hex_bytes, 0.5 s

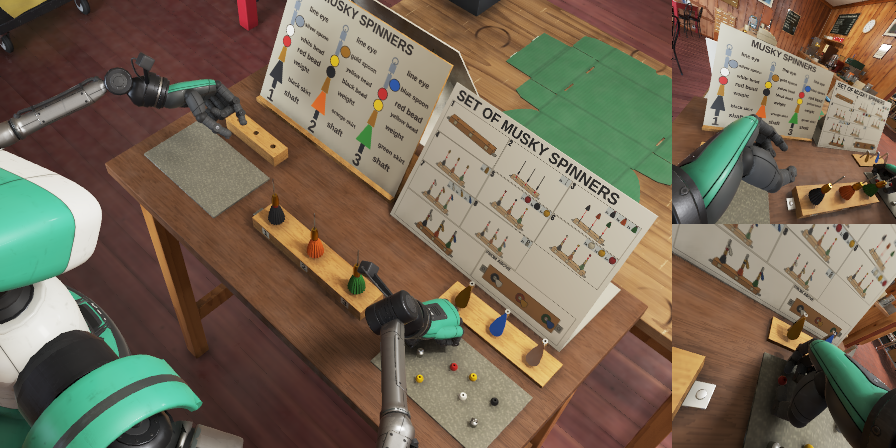R 175 1177 639, 0 100 1, 87 -1 49, 11, tips 18 28 106, 17 65 107, 6 43 74, -10 40 66, -22 39 60. L -189 1003 993, 68 50 -53, -62 1 -78, 14, tips 15 -27 124, 15 -68 126, 6 -43 74, -10 -40 66, -21 -39 60. Base. Camera 1181, 0 80 60, 100 -1 0

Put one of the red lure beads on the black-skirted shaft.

8027FC82F80B7FB7FEF468008427FF8007D67FC800800800800800800800800800800800800800800800DA9800800800800800800800800800800800800800800800800800800
